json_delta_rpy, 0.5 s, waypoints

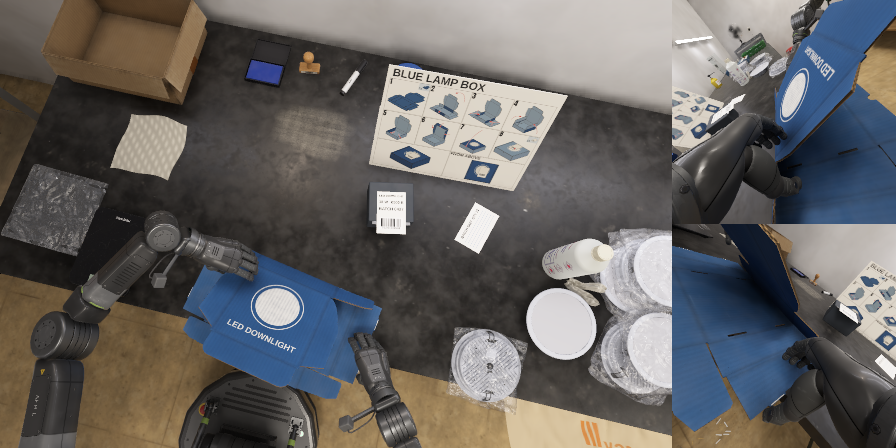R 431 -293 13, 4 22 -97, 91 40 13, 81, tips 16 -1 125, 21 94 125, 4 95 125, -13 95 122, -28 94 107. L 569 51 90, -15 -16 -98, -3 99 -15, 62, tips 15 -9 124, 21 -86 126, 4 -85 125, -13 -85 122, -28 -87 109. Base. Camera 515 -216 1113, 22 5 -97, 23 -97 0

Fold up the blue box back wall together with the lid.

{"right": {"position": {"x": -3.7, "y": 1.2, "z": -7.2}, "rotation": {"roll": -0.2, "pitch": 1.9, "yaw": 0.4}, "grip": 0.82, "thumb": {"thumb_x": -0.2, "thumb_y": 0.1, "thumb_z": 0.0}, "index": {"index_x": 0.0, "index_y": -0.2, "index_z": 0.4}, "middle": {"middle_x": 1.2, "middle_y": -3.4, "middle_z": 1.4}, "ring": {"ring_x": -0.2, "ring_y": -0.3, "ring_z": -0.7}, "little": {"little_x": -0.6, "little_y": 1.5, "little_z": -0.2}}, "left": {"position": {"x": 8.8, "y": 4.8, "z": 12.7}, "rotation": {"roll": -14.6, "pitch": 5.6, "yaw": 11.4}, "grip": 0.63, "thumb": {"thumb_x": 0.0, "thumb_y": -0.2, "thumb_z": 0.0}, "index": {"index_x": 0.0, "index_y": 2.8, "index_z": -0.5}, "middle": {"middle_x": 0.0, "middle_y": 0.1, "middle_z": 0.0}, "ring": {"ring_x": 0.0, "ring_y": -0.2, "ring_z": 0.0}, "little": {"little_x": -0.1, "little_y": -0.2, "little_z": 0.0}}, "base": {"forward": 0.8, "left": 0.0, "turn_left": 0.0}}
